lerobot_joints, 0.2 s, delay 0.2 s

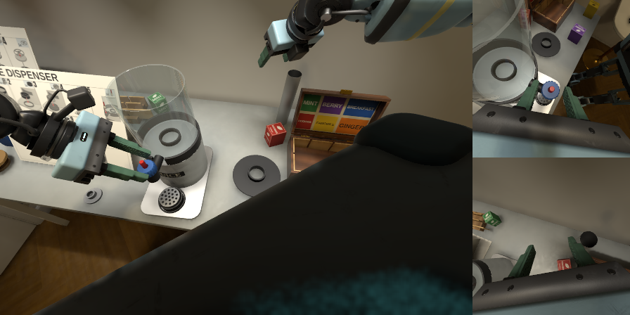R joints 147 68 -119 118 -107 67 60, 537 -358 279, 58 -6 -81, -11 -99 0, 65. L joints 117 40 -96 109 -59 57 -49, 420 41 220, -21 -60 -77, -95 32 0, 48. Torso joints 444. Base. Camera 155 -33 544, 48 -27 -83, -48 -88 0
{"right_j1.pos": 147.4, "right_j2.pos": 67.5, "right_j3.pos": -119.3, "right_j4.pos": 118.0, "right_j5.pos": -107.3, "right_j6.pos": 67.1, "right_j7.pos": 60.4, "right_grip.pos": 59, "left_j1.pos": 117.1, "left_j2.pos": 39.7, "left_j3.pos": -95.9, "left_j4.pos": 109.2, "left_j5.pos": -58.6, "left_j6.pos": 57.4, "left_j7.pos": -48.8, "left_grip.pos": 44, "t1.pos": 444.2, "forward.pos": 0.0, "left.pos": 0.0, "turn_left.pos": 0.0}

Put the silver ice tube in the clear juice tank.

{"right_j1.pos": 146.0, "right_j2.pos": 75.1, "right_j3.pos": -119.1, "right_j4.pos": 112.2, "right_j5.pos": -106.5, "right_j6.pos": 65.8, "right_j7.pos": 49.2, "right_grip.pos": 59, "left_j1.pos": 125.0, "left_j2.pos": 40.1, "left_j3.pos": -94.8, "left_j4.pos": 116.6, "left_j5.pos": -58.4, "left_j6.pos": 55.4, "left_j7.pos": -35.8, "left_grip.pos": 44, "t1.pos": 442.7, "forward.pos": 0.0, "left.pos": 0.1, "turn_left.pos": 0.0}
